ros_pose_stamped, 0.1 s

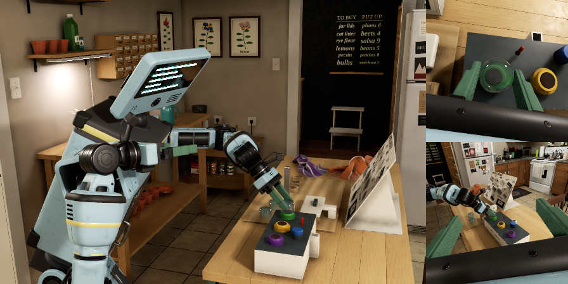R 294 -316 416, 72 69 -7, 69 -71 15, 110. L 592 43 131, 64 -26 -73, -38 -93 1, 47. Base. Camera 475 -1387 703, -8 97 -24, 100 8 -2
right_pose: {position: {x: 0.2939, y: -0.3159, z: 0.4158}, orientation: {x: -0.655, y: -0.323, z: -0.651, w: 0.207}}
right_gripper: {position: 0.1100}
left_pose: {position: {x: 0.5922, y: 0.0432, z: 0.1306}, orientation: {x: 0.912, y: -0.178, z: 0.363, w: 0.074}}
left_gripper: {position: 0.0472}
base: {forward: 0.0000, left: 0.0000, turn_left: 0.000}

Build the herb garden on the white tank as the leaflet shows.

right_pose: {position: {x: 0.2940, y: -0.3157, z: 0.4157}, orientation: {x: -0.655, y: -0.323, z: -0.651, w: 0.207}}
left_pose: {position: {x: 0.5936, y: 0.0434, z: 0.1241}, orientation: {x: 0.911, y: -0.178, z: 0.364, w: 0.074}}
left_gripper: {position: 0.0435}
base: {forward: 0.0000, left: 0.0001, turn_left: 0.000}
